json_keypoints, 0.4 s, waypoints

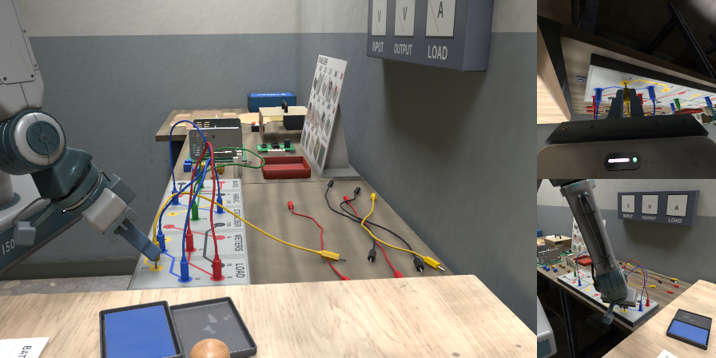R 423 -114 57, 47 43 -77, -67 75 2, 11. Base. Camera 695 -800 354, -13 96 -26, 99 14 -1
{"arm": {"points": [367.2, -166.2, 149.5, 433.6, -125.6, 56.8, 413.0, -102.7, 57.3]}, "base": [0.0, 0.0, 0.000]}

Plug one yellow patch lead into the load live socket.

{"arm": {"points": [366.5, -165.5, 138.3, 432.5, -123.7, 46.2, 414.4, -103.5, 46.4]}, "base": [-0.3, 0.0, 0.000]}
